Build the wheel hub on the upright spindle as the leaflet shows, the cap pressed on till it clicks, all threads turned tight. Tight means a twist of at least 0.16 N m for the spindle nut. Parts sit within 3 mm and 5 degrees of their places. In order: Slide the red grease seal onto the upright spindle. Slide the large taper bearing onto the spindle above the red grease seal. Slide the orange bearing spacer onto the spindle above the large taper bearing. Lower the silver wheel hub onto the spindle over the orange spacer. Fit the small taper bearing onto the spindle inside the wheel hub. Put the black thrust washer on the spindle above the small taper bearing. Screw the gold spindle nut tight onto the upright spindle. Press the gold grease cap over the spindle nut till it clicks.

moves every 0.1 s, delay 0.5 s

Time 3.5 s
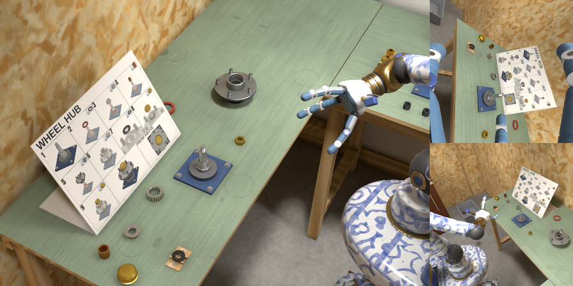C547 R556764511414530459450461577142t500418647i571541647m429541647e646711472

hold
R500499500t500506500i495497500m505497500
R500498501t500512500i490494500m510494500
Rt500511500i490494500m510494500
Rt500509499i491495499m509495499
Rt500506500i491495500m509495500
Rt500505500i490495500m510495500
Rt500506500i490494500m510494500
Rt500507500i490494500m510494500
Rt500508500i490494500m510494500
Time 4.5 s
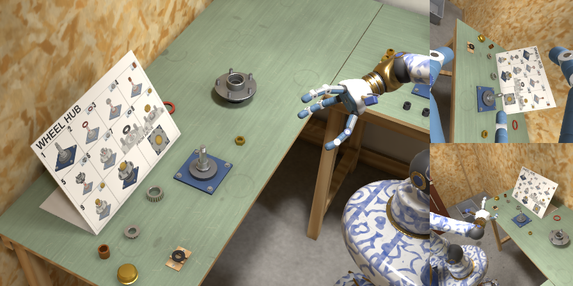C547 R556764511414530459450461577126t500429647i561535647m439535647e646711472

R500499500t500508500i491495500m509495500 B501501500
Rt500508500i496498500m504498500 B507504500
R499500500t500508500i497498500m503498500 B516510500
Rt500508500 B526517501
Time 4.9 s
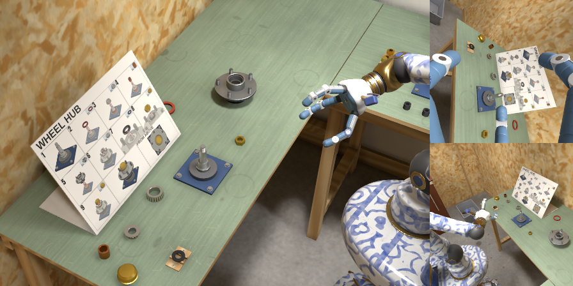C547 R556764511414530459450461577107t500436647i552530647m448530647e646711472

Rt500503500i492495499m508495499 B534523501
Ri499500500m501500500 B540527501
Rt500503500i497499500m503499500 B543529501
Ri503502500m497502500 B545529501
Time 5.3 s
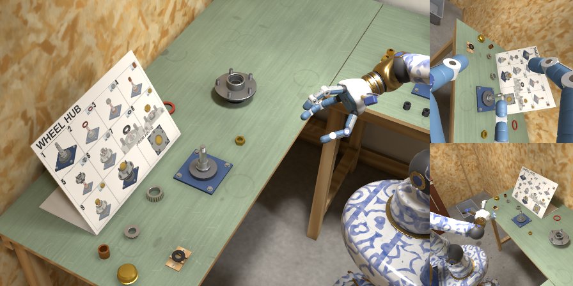C547 R556763511414530459450461577083t500445647i540523647m460523647e645711472

Ri502501500m498501500 B544528501
B540526501
B534522501
B526517501
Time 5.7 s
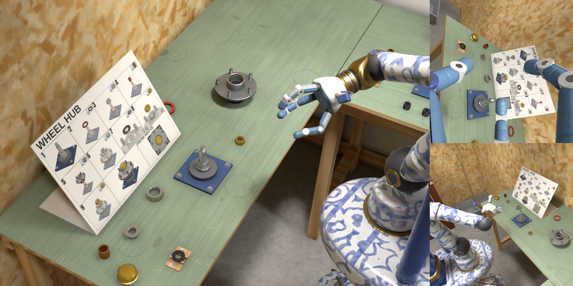C547 R539763513414530459450461577070t500453647i535520646m465520646e629711475

B517511500
hold
hold
hold
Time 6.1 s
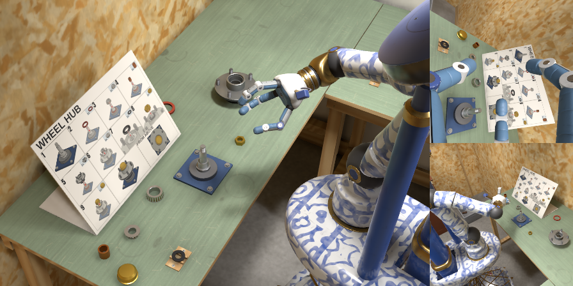C547 R516764516414530459450461577072t500456647i538522647m462522647e607711478

hold
hold
hold
hold
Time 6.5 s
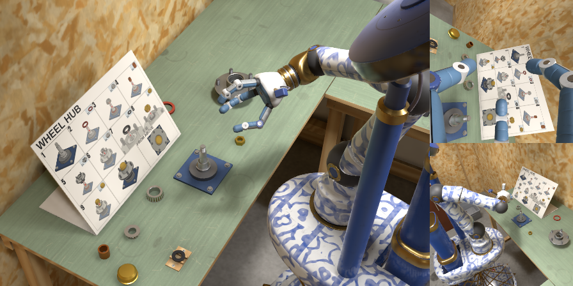C547 R507764517414530459449461577072t500456647i538522647m462522647e597711479

R499502502502499499500
R497508508507497496500
R494516516513494492500
R491524525519490489500
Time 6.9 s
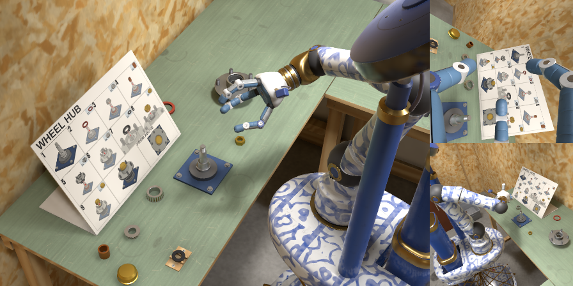C547 R507764517414530459450461577072t500456647i538522647m462522647e598711479

R489531535526486487500
R487536545532482485500
R485540556537477484500
R480541565540473485500
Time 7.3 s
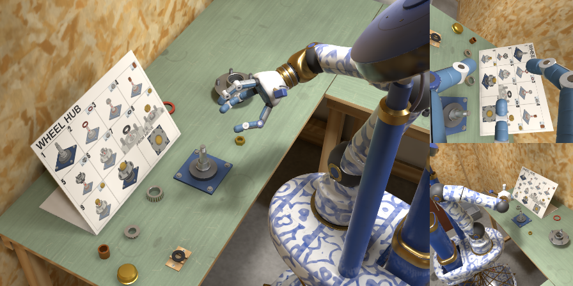C547 R507766520417536458445457572072t500456647i538522647m462522647e596710481

R473539572541470486500
R467536574541467488500
R461532572540466490500e452517540
R456528566537467492500
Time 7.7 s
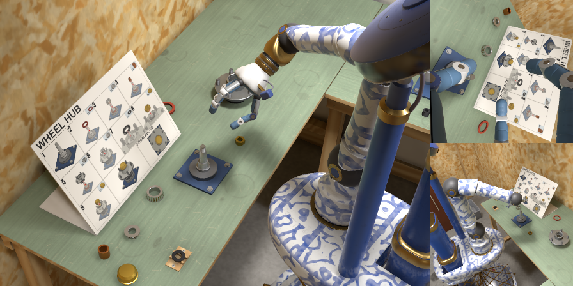C547 R503781536437567462423448536072t500456647i538522647m462522647e585706496

R455522557533470493500
R458517547528474495500
R465513534522479496500
R474509522516485498500
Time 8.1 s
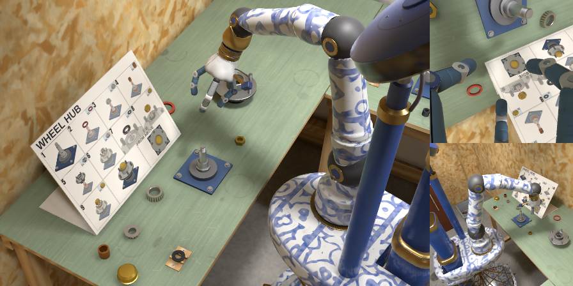C547 R491798568465593486414462467072t500456647i538522647m462522647e567709518

R486504511509492499500
R495500504
hold
R500499500501500501500
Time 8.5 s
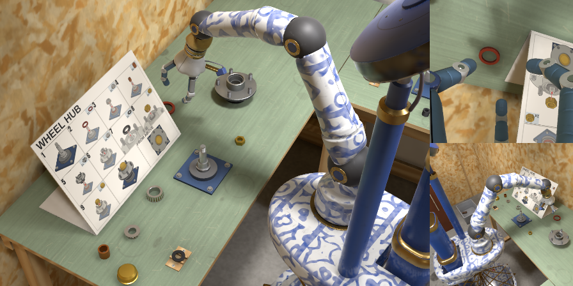C547 R473808591474596514437494423072t500456647i538522647m462522647e548718531

hold
R500502502500500499500
R497508508498499497500
R493517513495498493500
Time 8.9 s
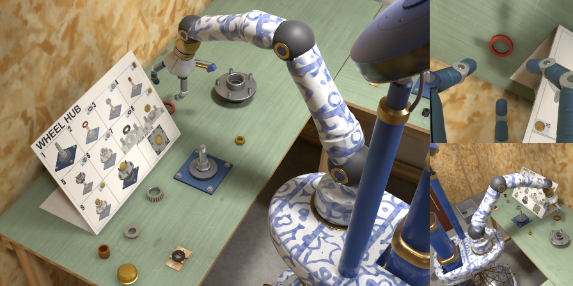C547 R468810596474594521445504416072t500456647i538522647m462522647e542722533

R485530515492497489500
R480539514489497487500
R483539509488497486500
R490530504489497487500
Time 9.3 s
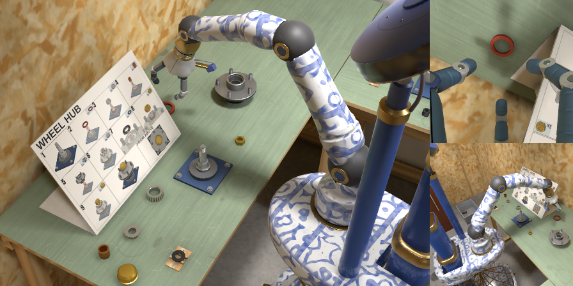C547 R468810596475594521446505416072t500456647i538522647m462522647e542722533

R496515500494498493500
R499504500
hold
hold
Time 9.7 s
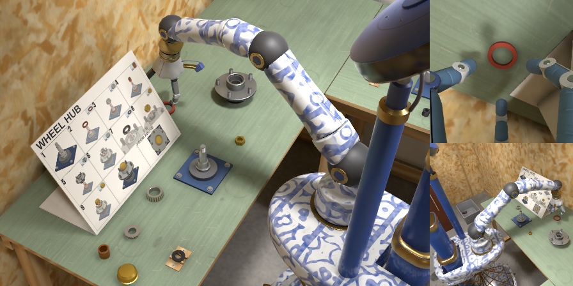C547 R462824602491599507450502414072t500456647i538522647m462522647e530738544

hold
hold
hold
R500499500
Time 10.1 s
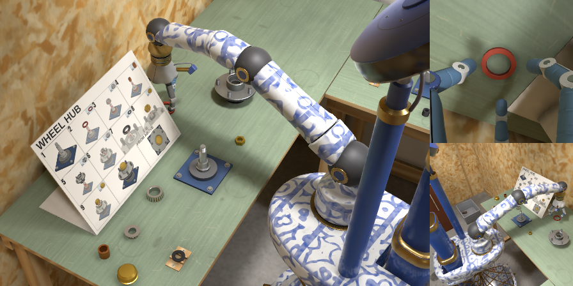C547 R460830602500600500452500412072t500456647i538522647m462522647e522755550

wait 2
R502505501
R503511503
R503517503
R502520502
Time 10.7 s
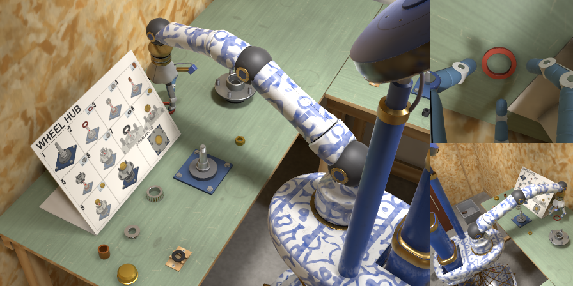C547 R460829602500600500452500412072t500456647i538522647m462522647e522754550

R501516501
R501510500
R500505500
hold
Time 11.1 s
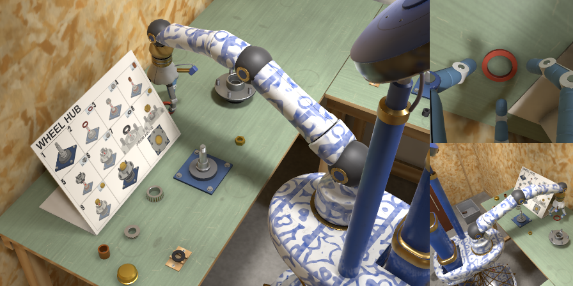C547 R461832603500600500452500412072t500456647i538522647m462522647e522755551

hold
R500501500
R500500500t500503500i498499500m502498500
Rt500509500i493496500m507496500
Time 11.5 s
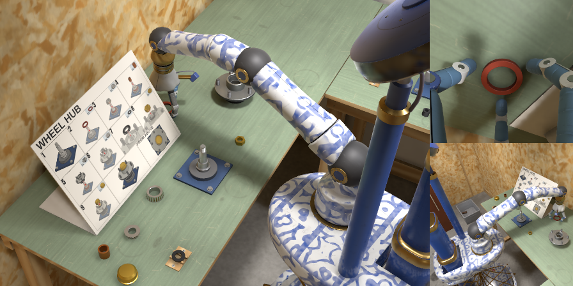C547 R462838603500600500452500412072t500456647i538522647m462522647e522757552

Rt500512500i490494500m510494500
Rt500507500i490494500m509495500
Rt500506500i496498500m505497500
Rt500502499m502499499
Rt500504499i497499499m504498499
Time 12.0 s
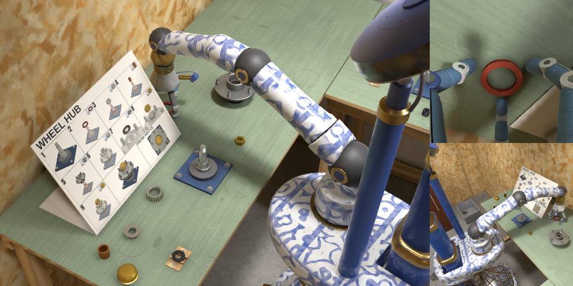C547 R462838603500600500452500412072t500456647i538522646m462522647e521757552

Ri497498499
hold
hold
R502491499503499503500
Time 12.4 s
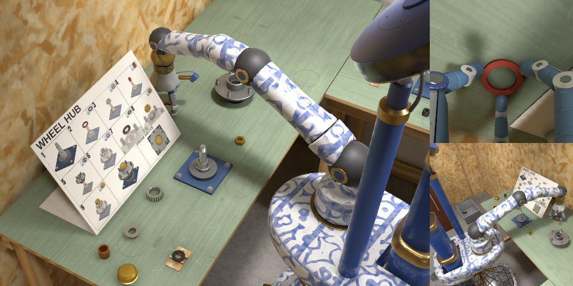C547 R461838603500600500452500412053t500466647i531518647m470518647e521757552

R505481498506499506500
R516470492509498510500
R527465486512497512500
R535464479513497513500
R537468473513497513500
R536472468511497511500
